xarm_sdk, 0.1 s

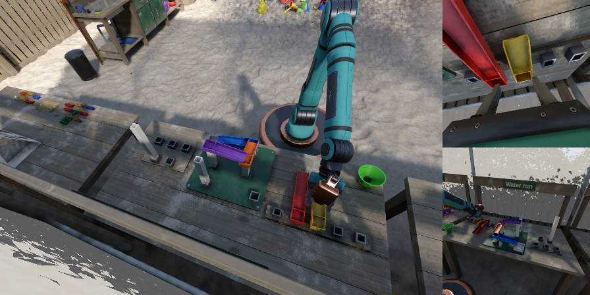R 733 133 100, 64 3 -77, -5 100 0, 65. Camera 1101 -25 893, -50 -31 -81, -40 91 -11
arm.set_servo_cartesian([732.6, 133.4, 100.1, -179.8, 39.9, -177.0])
arm.set_gripper_position(501)

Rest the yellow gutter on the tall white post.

arm.set_servo_cartesian([750.9, 152.8, 73.5, -180.2, 40.0, -177.1])
